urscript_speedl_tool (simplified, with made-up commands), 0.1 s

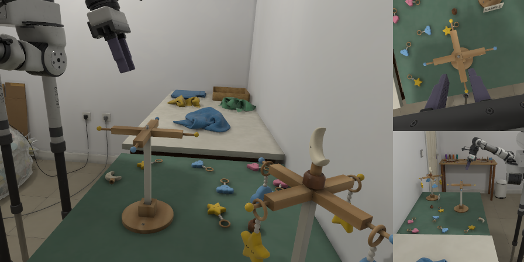R -160 52 635, 34 94 -2, -6 0 -100, 36. Base. Camera 456, 1 30 95, 100 -5 0

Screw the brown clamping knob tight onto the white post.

speedl(in_tool([0.000, 0.000, 0.000, 0.00, 0.00, 0.00]), a=5)
rq_move(172)
set_base([0.012, -0.020, 0.00])
